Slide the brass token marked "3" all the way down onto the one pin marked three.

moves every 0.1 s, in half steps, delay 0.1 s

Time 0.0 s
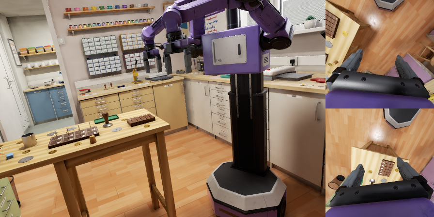C515 R481529568500600500574500433094e556436571 L512525470500600500574500433094e594460487

hold
B500500505
B500500518
L501500498 B500500535
R501498496 L504500495 B500500551
R502498494 B500500562
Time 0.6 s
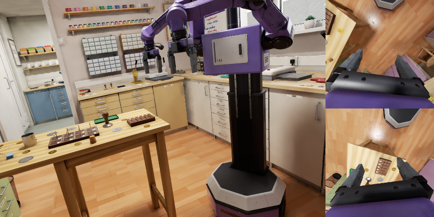C515 R481529556500600500580500440094e556436566 L522525462500600500580500440094e602460486

B500500568
L503500500 B500500568
R502500501 B500500563
B500500553
B500500539
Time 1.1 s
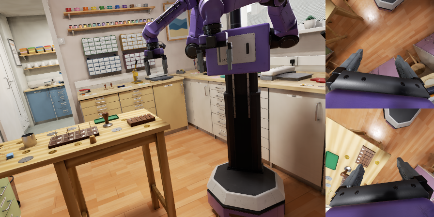C515 R488529526500600500592500461094e558436553 L550525444500600500592500461094e622460486

R499500502 B500500523
R497500503 L496500502 B501500508
R496500505 L495500503 B506500500
B513500498
B521500499
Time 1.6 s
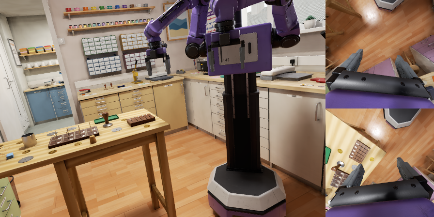C515 R489529519500600500593500464094e558436549 L554525439500600500593500464094e624460484

B528500499
B535500499
B542500499
L498500499 B548500500
B553500500
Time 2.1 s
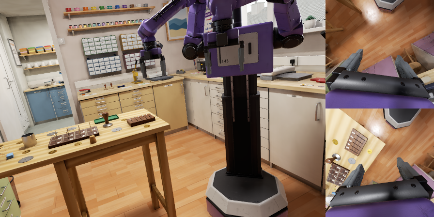C515 R482529501500600500593500464094e551436530 L547525421500600500593500464094e617460466

B558500499
B562500499
B566500499
B569500500
B571500499
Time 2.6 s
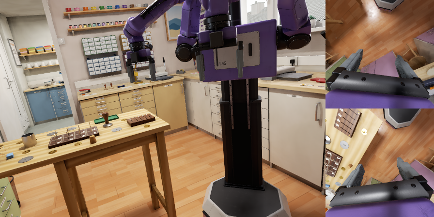C515 R470529470500600500593500464094e539436499 L534525390500600500593500464094e605460434

B572500499
B573500499
B573500500
B573500499
B571500499
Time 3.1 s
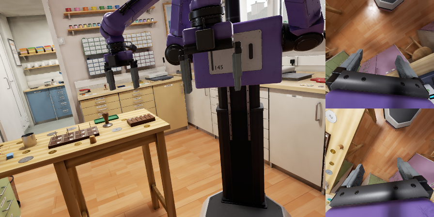C515 R456529433500600500593500464094e525436463 L520525353500600500593500464094e591460398

B568500499
B564500500
B561500500
B556500500
B551500499
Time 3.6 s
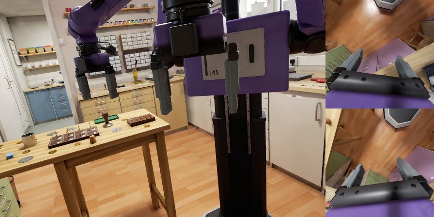C515 R443529402500600500593500464094e512436431 L507525322500600500593500464094e578460366

B546500499
B540500500
B532500500
B525500500
B518500500
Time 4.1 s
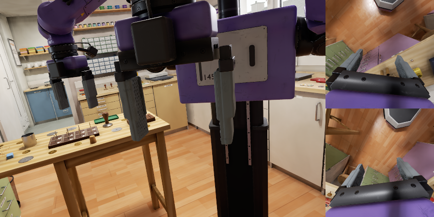C515 R435529382500600500593500464094e505436413 L499526302500600500593500464094e571460347

B511500500
B504500499
B501500497
B500500492
B500500486
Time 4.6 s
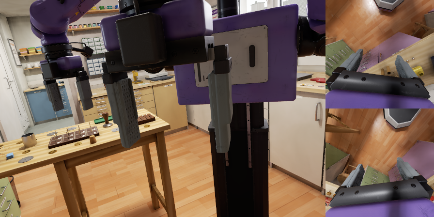C515 R434529382500600500593500463094e504436410 L498525301500600500593500463094e569460345

B501500481
B502500476
R499500502 L497500500 B502500471
B502500466
R500500503 B503500461
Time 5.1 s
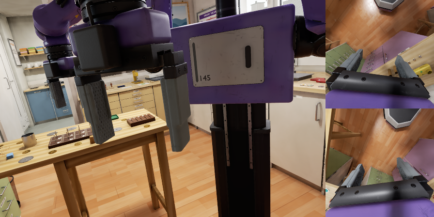C515 R430529395500600500588500453094e502436415 L483525307500600500588500453094e560460343

B503500456
L499500502 B503500452
B503500448
B504500444
R500500503 B504500440
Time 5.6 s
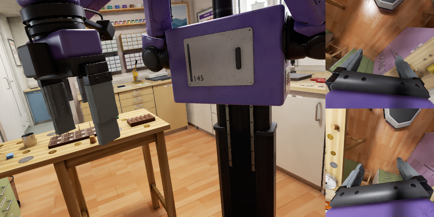C515 R425529415500600500579500439094e500436423 L463525320500600500579500438094e544460342

B505500436
B505500432
B505500429
L499500502 B505500426
B505500424
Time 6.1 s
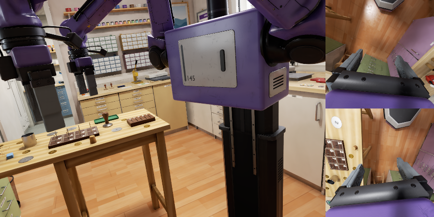C515 R425529447500600500561500421094e499436435 L437525345500600500561500421094e521460346

B505499421
B506499419
B506499417
B506499415
B506499414
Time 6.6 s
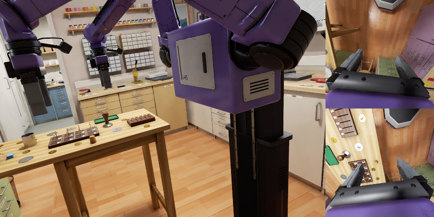C515 R436529486500600500531500405094e502436450 L415525386500600500531500405094e496460358

B506499413
B506499412
B506499412
R502500501 B506499412
B506499413
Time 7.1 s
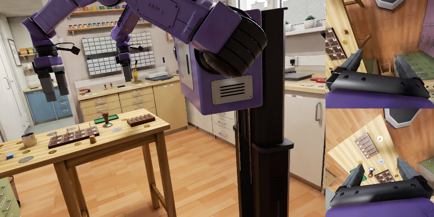C515 R457529516500600500502500400094e510436463 L407525426500600500502500400094e475460378

B506499413
B506499414
B506499415
B505499417
B505499419
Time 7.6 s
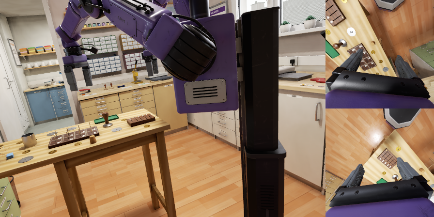C515 R488529540500600500470500405094e522436473 L412525471500600500470500405094e461460403

R501498498 B505499421
B505499423
B505499426
B505499429
B504499432
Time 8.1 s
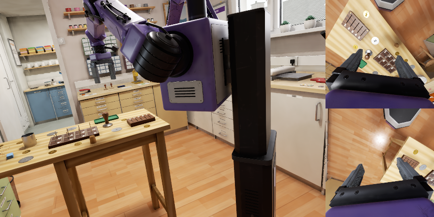C515 R521529552500600500445500417094e534436478 L429525507500600500444500417094e456460428

B504499435
B504499439
R498500499 B504499443
L498500499 B503499447
B503499452
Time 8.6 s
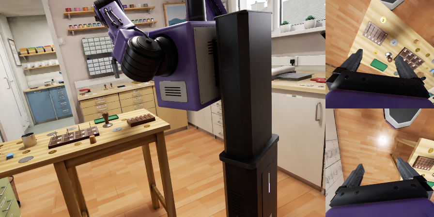C515 R548529555500600500427500431094e545436480 L448525531500600500427500431094e458460448

B503499456
B502499460
L498500499 B502499465
B502499470
B501499475
